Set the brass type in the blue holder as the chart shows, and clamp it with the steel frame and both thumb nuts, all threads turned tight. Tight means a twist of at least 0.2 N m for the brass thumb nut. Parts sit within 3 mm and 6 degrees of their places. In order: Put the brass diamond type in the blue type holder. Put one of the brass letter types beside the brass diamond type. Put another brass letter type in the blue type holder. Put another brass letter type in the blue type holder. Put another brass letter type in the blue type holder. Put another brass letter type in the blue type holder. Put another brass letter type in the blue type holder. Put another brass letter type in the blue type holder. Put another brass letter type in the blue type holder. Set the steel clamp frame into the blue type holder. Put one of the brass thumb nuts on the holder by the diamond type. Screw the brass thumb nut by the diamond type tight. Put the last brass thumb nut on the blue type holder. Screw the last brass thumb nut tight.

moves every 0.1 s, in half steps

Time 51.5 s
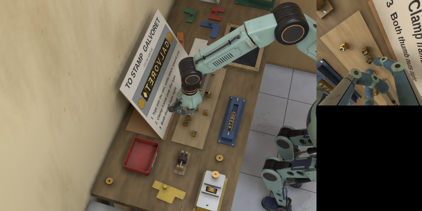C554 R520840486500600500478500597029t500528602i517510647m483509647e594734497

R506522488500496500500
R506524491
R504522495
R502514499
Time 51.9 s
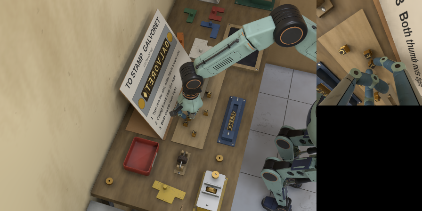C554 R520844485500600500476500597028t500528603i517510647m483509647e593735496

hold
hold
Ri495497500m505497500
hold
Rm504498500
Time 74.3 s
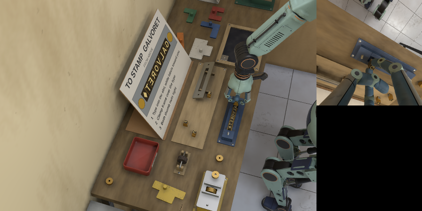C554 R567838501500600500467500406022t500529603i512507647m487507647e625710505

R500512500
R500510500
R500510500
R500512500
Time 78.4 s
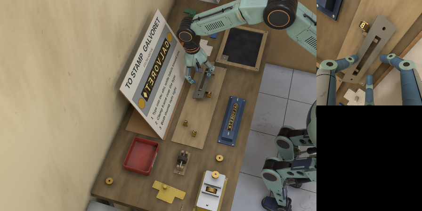C554 R532844536522597493407523529055t500465646i531518647m469518647e593741521

R504518499
R508512497t500499501
R514506495
R515502494
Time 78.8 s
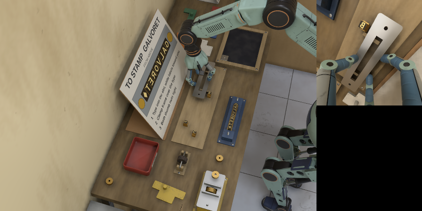C554 R534846536522597493407523529055t500465646i531518647m469518647e593740521

R517502493
R518502494m500498500
R515502494m500496499
R512502496t500499500i499494499m501494499
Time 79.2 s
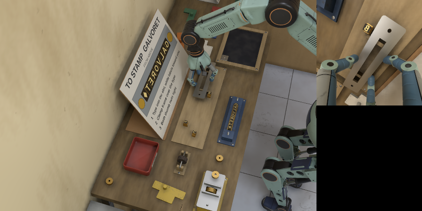C554 R536846535521598493407522529061t500464647i531525647m468525647e594738520

Rm502493499
Ri499491499m502492500
Rt500501499i500492499m500492499
R508496497t500498500i502494500m497494500
R508492497t500492500i507497500m493497500
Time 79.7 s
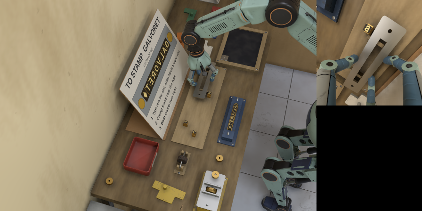C554 R536846535521598493407522529062t500464646i531526646m468525646e594738520

Rt500488500i511499500m491501500
R508496497t500490500i511499500m491501500
Rt500494500i510497500m492500500
Ri507497500m494498500
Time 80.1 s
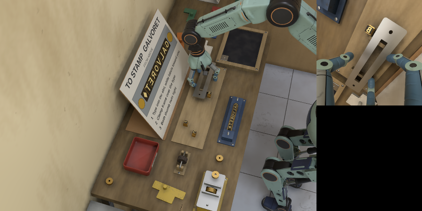C554 R537845535521598493407522529082t500452647i540529646m460529646e595737520

R502500499500500500500m495497500
R500498500503500508500i505495500m496495500
R497498502505500516500i504493500m496494500
R495498504504500519500i503493500m497494500
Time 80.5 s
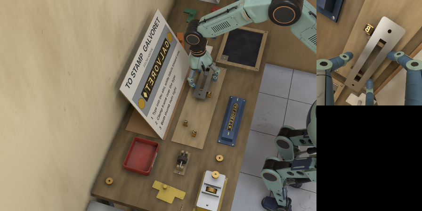C554 R536845535517598495406518530085t500451647i544527646m456527646e597735520

R495500504504500519500m499495500
R497506502503500515500i500496500
R498512501501500509500i497501500m503501500
Ri496503500m503502500
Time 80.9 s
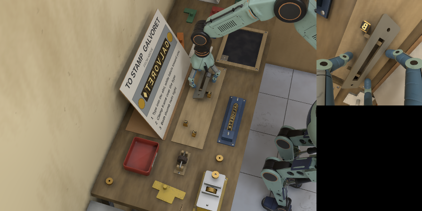C554 R535846535505600497405505530084t500451647i546521646m455522646e599732519

R500504500501500502500
Rm502501500
hold
R500496500t500506500i495497500m506498500
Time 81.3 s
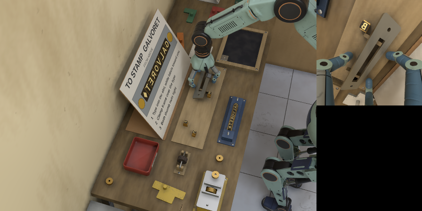C554 R535847535504600498405505530082t500451647i543525646m457524646e599732519

R500484500t500512500i489494500m511494500
R498470501499500496500t500512500
R492456503496500481500t500503500i495498500m504497500
R485452503492500469500t500511497i486492496m514492496
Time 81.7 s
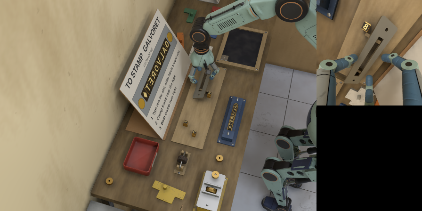C554 R535841536510599496405510530060t500462647i534519646m467519646e599732519

R485478503494500475500t500504499i496498499m504498499
R490508503496500488500t500511497i489493497m512493497
R496514501t500496501i504502502m495503502
Rm495503502
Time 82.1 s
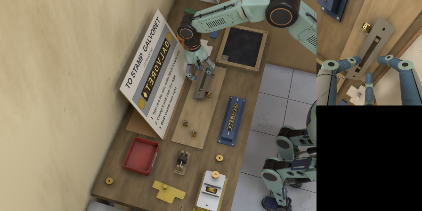C554 R533839536521597493407522529042t500470645i525514644m476514644e594738520

Rt500494502
Ri503502501
R500502500
R500514500
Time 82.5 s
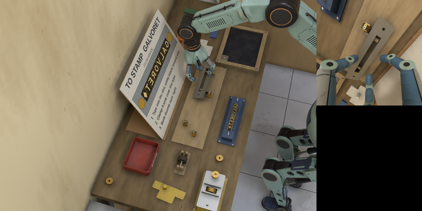C554 R533839536521597493407522529055t500464647i531518646m469518647e594738520

R500526500
R500528500
R500522500
R504516499
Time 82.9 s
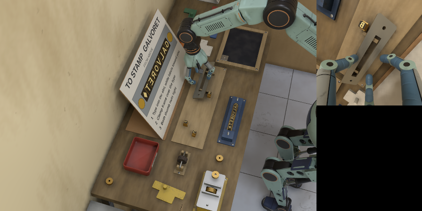C554 R533845536521597493407522529056t500464647i531518647m469518647e593741521

R508512497500498500500
R512508496
R515504494
R520502493
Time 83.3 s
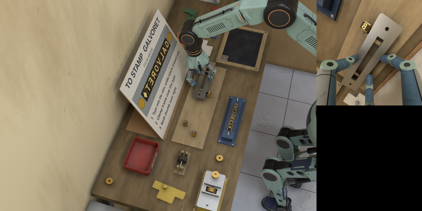C554 R535846535521597493407522529056t500466646i531520647m469520647e593740520

R521502492i501497500m500498500
Rt500497501i500495500m500495500
Ri499494500m501494500
Rt500502499i499491499m502491499
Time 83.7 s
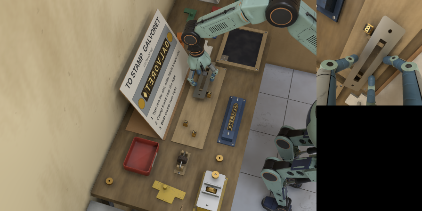C554 R536846535521598494407521529062t500464647i531526647m468525647e595738520

Rt500507498i495488498m506489498
Rt500508498i492488497m508488497
R510498497t500502500i497491499m504491499
R510494497t500491501i505496500m495496500
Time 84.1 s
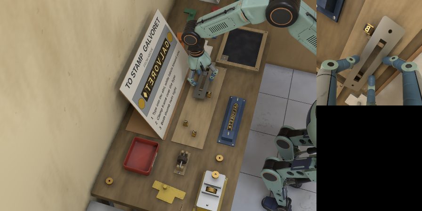C554 R536846535520598494407521529057t500468646i529526646m470525646e595738520

Rt500484501i512500501m489499500
Rt500485500i513500500m487500500
Rt500491500i513498500m487498500
Ri510496500m492498500
